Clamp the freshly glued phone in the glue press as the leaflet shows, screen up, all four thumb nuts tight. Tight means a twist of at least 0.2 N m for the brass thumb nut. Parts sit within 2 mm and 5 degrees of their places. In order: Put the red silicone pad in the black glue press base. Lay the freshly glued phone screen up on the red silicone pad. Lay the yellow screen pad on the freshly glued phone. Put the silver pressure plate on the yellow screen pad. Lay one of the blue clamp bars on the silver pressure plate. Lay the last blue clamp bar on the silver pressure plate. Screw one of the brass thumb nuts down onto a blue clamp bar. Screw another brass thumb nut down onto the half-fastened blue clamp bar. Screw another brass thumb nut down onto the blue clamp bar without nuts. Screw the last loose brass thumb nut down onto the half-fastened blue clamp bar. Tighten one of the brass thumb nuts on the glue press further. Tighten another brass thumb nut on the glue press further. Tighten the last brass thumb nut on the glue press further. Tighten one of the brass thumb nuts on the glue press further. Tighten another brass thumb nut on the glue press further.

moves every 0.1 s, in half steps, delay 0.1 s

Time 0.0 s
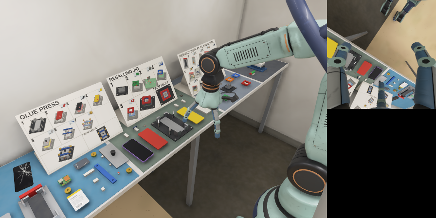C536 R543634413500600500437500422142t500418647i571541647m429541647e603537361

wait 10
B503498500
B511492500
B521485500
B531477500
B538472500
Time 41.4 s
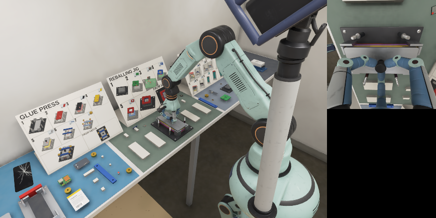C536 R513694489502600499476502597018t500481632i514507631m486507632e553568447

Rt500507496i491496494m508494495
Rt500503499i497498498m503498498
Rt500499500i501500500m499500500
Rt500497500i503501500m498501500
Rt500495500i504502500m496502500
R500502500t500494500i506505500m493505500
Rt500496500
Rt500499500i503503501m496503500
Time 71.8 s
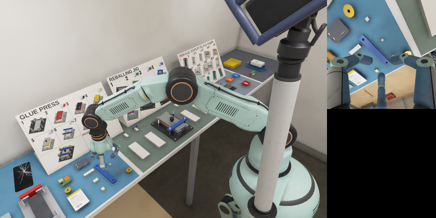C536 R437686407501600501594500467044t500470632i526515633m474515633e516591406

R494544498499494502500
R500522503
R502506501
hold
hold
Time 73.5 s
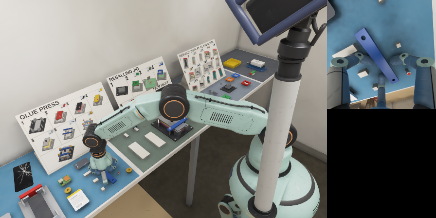C536 R434706405500600500598500479043t500470632i526515632m475515632e511605405

Rt500506501i496498501m504498501
hold
hold
Rt500503500i496498500m504498500
Ri496498500
Rm504498501
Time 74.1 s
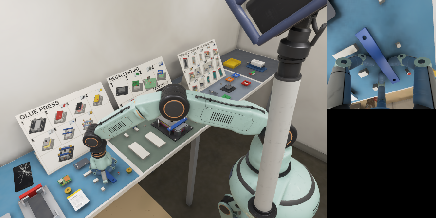C536 R434706405499600500598501479033t500476632i522513632m479512632e512605405

Rt500503501i501500501m499500501
hold
Rt500504500
hold
Rt500500499i498498499m502499499
Rt500501499i495497498m505497498
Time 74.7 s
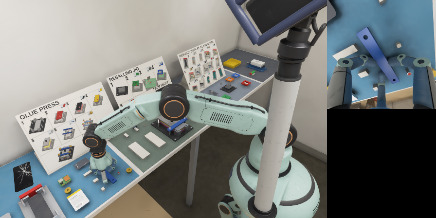C536 R434706405499600500598501479030t500480632i521513632m480511632e511605405

hold
Rm504499499
Rm502501500
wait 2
R500496500
R500486500
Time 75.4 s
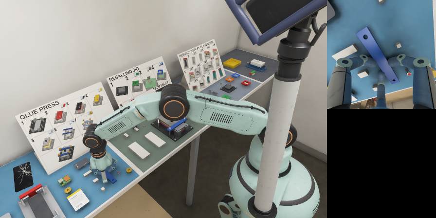C536 R434706405500600500598500479027t500479632i521512631m482509631e511605405

R500478500i496497498
R501478498
R500484500m503501499
hold
R500500500
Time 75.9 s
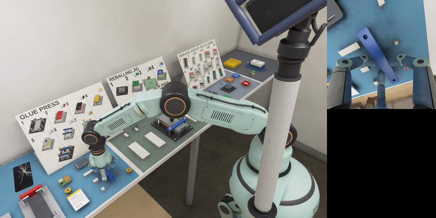C536 R434702405500600500598500479027t500479632i521512632m482509631e512602405

Ri495497498
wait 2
R500484500
R500462500
R502436501500502500500
R505420506500510500500
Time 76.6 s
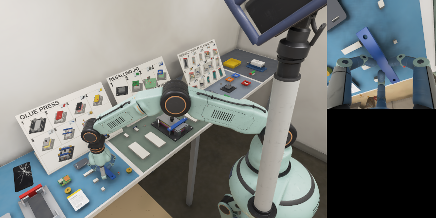C536 R434698405500600500598500479027t500479632i521512632m483509631e513600405

R519426525500538500500
R535446544501564498500
R544472553501578498500i495496497m502502499
R544490553500582500500
R544498553500582500500
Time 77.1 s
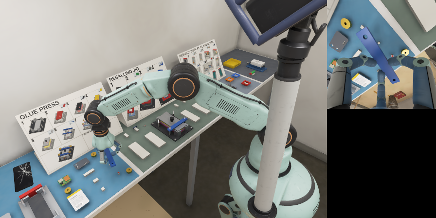C536 R441682413500600501580500441027t500479632i521512632m483509631e520585409

R544498555498582499500i495498498m502499499
R544498555500580500500
R544500555501582498500
R545500554501582498500
R544498553501582498500i496497498m503501499
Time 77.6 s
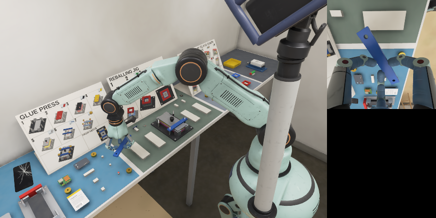C536 R453682428500600500515500401027t500479632i521512632m482509631e527577417

R544498553500582500500
R545500554500582500500
R545500554501582498500
R544500553501580498500
R543498554500580500500
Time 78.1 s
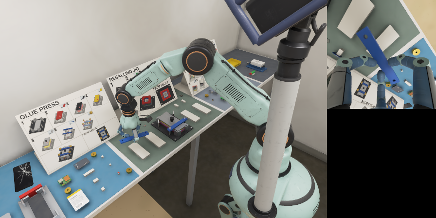C536 R465682443500600500441500419027t500479632i521512632m483509631e534571424

R545498554500582500500
R545500554501582498500
R543500554501582498500
R545500554500582500500
R545498554500580500500i496497498
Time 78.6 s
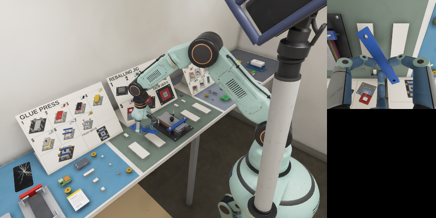C536 R477682458500600500401500484027t500479632i521512632m483509631e540568430

R545498554501582498500
R544500553501582498500
R544500553500582500500
R545500554500582500500
R545500554501582498500
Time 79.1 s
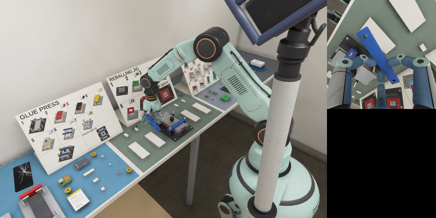C536 R489682473500600500418500558027t500479632i521512632m483509631e546566437

R544500555503582500500
R544500555502582501500
R544500553500580500500
R542504551501578498500
R542510549501574498500
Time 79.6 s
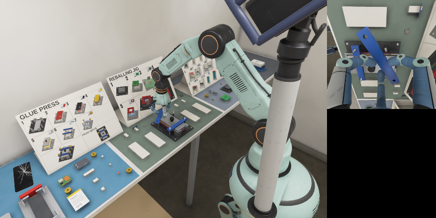C536 R501682488500600500482500598027t500479632i521512632m483509631e551566443

R531520536500556500500
R518528523502536501500
R509518509503516500500
R502506501
R500500500
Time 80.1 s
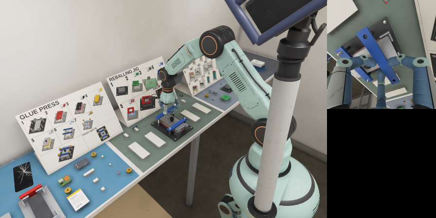C536 R508687496500600500527500596027t500479632i521512632m483509631e553568448

hold
hold
R500500500499500502500
hold
hold
hold
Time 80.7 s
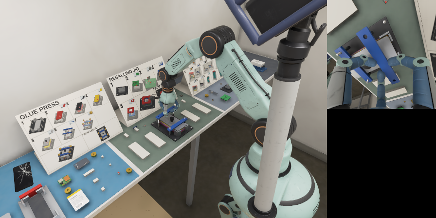C536 R508687496500600500527500596027t500479632i521512632m483509631e553568448

R500504497497500500500i496497498m503502499
R500510497494500501500
R500514500
R500514503i495498498m502499499
R499512502
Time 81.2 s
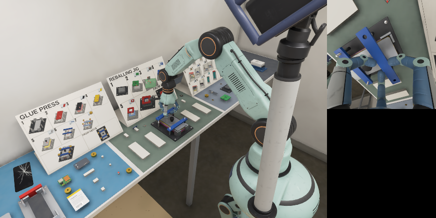C536 R507689496499600498527503596027t500479632i521511632m483510631e552570450

R499508502
R498506499m502500499
R500504497
R502502497
R504502498i496497498
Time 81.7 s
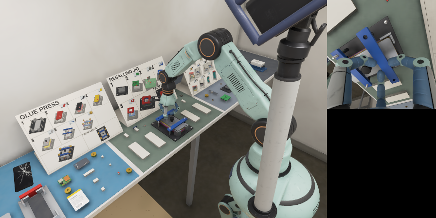C536 R507691496499600498527502596027t500480632i521512632m483508631e552571450

R502502501
R500502503t500503499i495497498m503500499
R500504503
R500506500
R498504499
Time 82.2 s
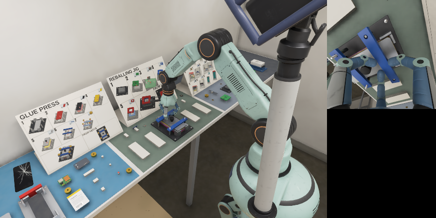C536 R508692496499600498527503596026t500480632i521512632m483508631e552571451

hold
hold
R500512500
R500520500
R500516500
